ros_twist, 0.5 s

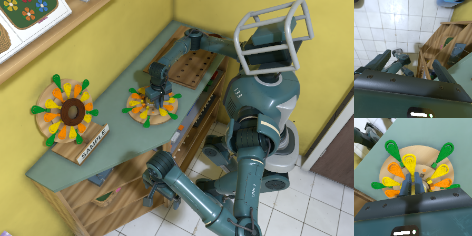R 445 -6 849, 1 1 -100, 64 77 1, 10. L 309 445 935, 0 -1 -100, 91 -40 0, 110. Base. Camera 192 827 1840, 12 -61 -78, -97 -23 3

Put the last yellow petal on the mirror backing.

right_twist: {linear: {x: 0.001, y: 0.000, z: -0.014}, angular: {x: 0.00, y: 0.00, z: 0.00}}
right_gripper: {position: 0.000}
left_twist: {linear: {x: 0.000, y: 0.000, z: 0.000}, angular: {x: 0.00, y: 0.00, z: 0.00}}
left_gripper: {position: 0.110}
cmd_vel: {linear: {x: 0.000, y: 0.000}, angular: {z: 0.000}}
